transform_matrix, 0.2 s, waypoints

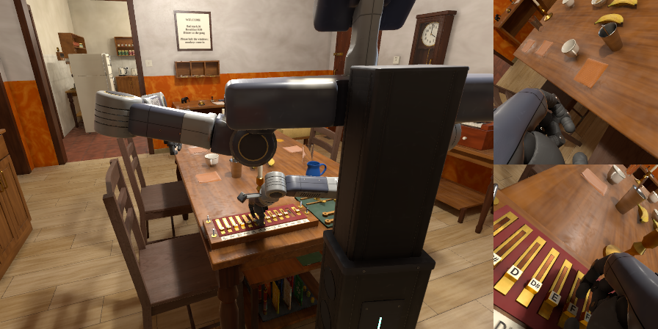R 358 176 799, 5 0 -100, 96 29 5, 14, tips 17 25 106, 18 65 108, 7 44 65, -10 42 57, -22 40 52. L 500 467 1029, 0 0 -100, -99 16 0, 14, tips 18 -26 107, 17 -67 108, 7 -44 74, -10 -40 66, -21 -39 59. Base. Camera -535 271 1375, 93 -6 -36, -7 -100 -1
right matrix: -0.286 0.957 0.055 0.358 0.958 0.286 0.002 0.176 -0.013 0.053 -0.998 0.799; gripper: 0.014; thumb: 0.017 0.025 0.106; index: 0.018 0.065 0.108; middle: 0.007 0.044 0.065; ring: -0.010 0.042 0.057; little: -0.022 0.040 0.052
left matrix: -0.157 -0.988 0.003 0.500 -0.988 0.157 -0.002 0.467 0.001 -0.003 -1.000 1.029; gripper: 0.014; thumb: 0.018 -0.026 0.107; index: 0.017 -0.067 0.108; middle: 0.007 -0.044 0.074; ring: -0.010 -0.040 0.066; little: -0.021 -0.039 0.059
base: 0.000 0.000 0.000

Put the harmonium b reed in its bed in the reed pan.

right matrix: -0.286 0.958 0.035 0.359 0.958 0.286 0.004 0.169 -0.006 0.034 -0.999 0.822; gripper: 0.015; thumb: 0.017 0.026 0.106; index: 0.017 0.068 0.107; middle: 0.006 0.044 0.072; ring: -0.010 0.041 0.062; little: -0.022 0.039 0.056
left matrix: -0.158 -0.987 0.001 0.500 -0.987 0.158 -0.003 0.467 0.003 -0.002 -1.000 1.056; index: 0.018 -0.068 0.107
